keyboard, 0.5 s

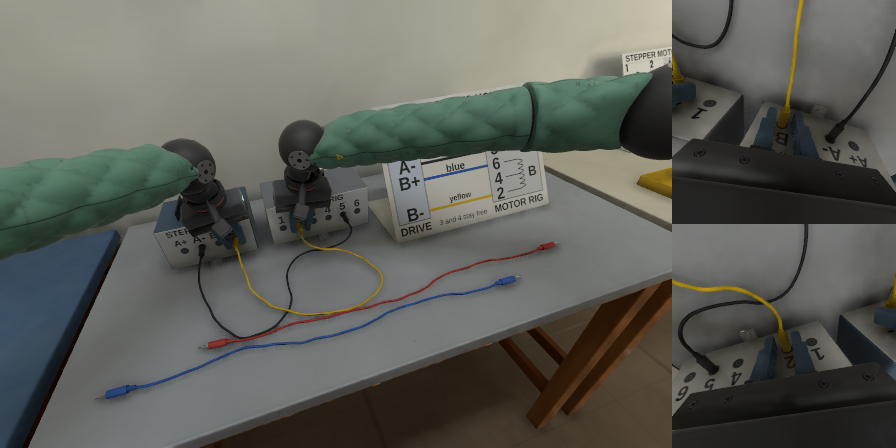R -108 390 545, -19 96 21, -95 -12 -29, 22. L -247 389 502, 4 96 28, -95 12 -29, 22. Camera 444, -4 58 81, 100 7 0

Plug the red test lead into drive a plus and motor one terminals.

R> d73 r37 s25 e12 l1 L> d2 r29 s33 q12 j1
